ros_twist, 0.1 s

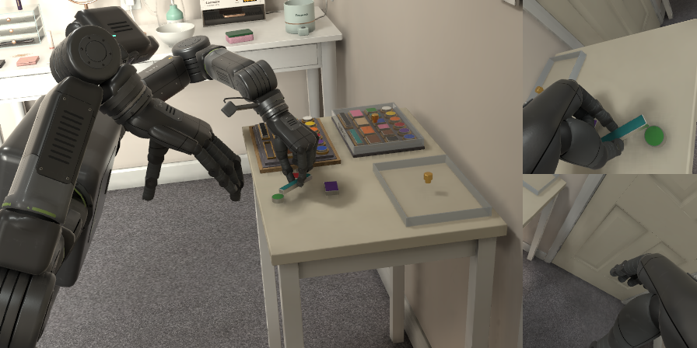R 368 -329 263, 0 0 -100, 100 0 0, 96, tips 15 -12 123, 21 106 124, 4 106 125, -13 107 122, -28 104 102. L 529 122 38, 2 -2 -100, -71 70 -3, 3, tips 15 -33 125, 16 -57 126, 6 -45 63, -10 -42 57, -22 -41 51. Base. Camera 478 -1168 684, -1 90 -44, 100 -2 -8

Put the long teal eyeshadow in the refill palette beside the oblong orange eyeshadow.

right_twist: {linear: {x: 0.000, y: 0.000, z: 0.000}, angular: {x: 0.00, y: 0.00, z: 0.00}}
right_gripper: {position: 0.096}
right_thumb: {thumb_x: 0.000, thumb_y: 0.000, thumb_z: 0.000}
right_index: {index_x: 0.000, index_y: 0.000, index_z: 0.000}
right_middle: {middle_x: 0.000, middle_y: 0.000, middle_z: 0.000}
right_ring: {ring_x: 0.000, ring_y: 0.000, ring_z: 0.000}
right_little: {little_x: 0.000, little_y: 0.000, little_z: 0.000}
left_twist: {linear: {x: -0.041, y: 0.144, z: 0.049}, angular: {x: 0.02, y: -0.02, z: 0.66}}
left_gripper: {position: 0.000}
left_thumb: {thumb_x: 0.000, thumb_y: 0.000, thumb_z: 0.000}
left_index: {index_x: 0.000, index_y: 0.000, index_z: 0.000}
left_middle: {middle_x: 0.000, middle_y: 0.000, middle_z: 0.000}
left_ring: {ring_x: 0.000, ring_y: 0.000, ring_z: 0.000}
left_little: {little_x: 0.000, little_y: 0.000, little_z: 0.000}
cmd_vel: {linear: {x: 0.000, y: 0.000}, angular: {z: 0.00}}
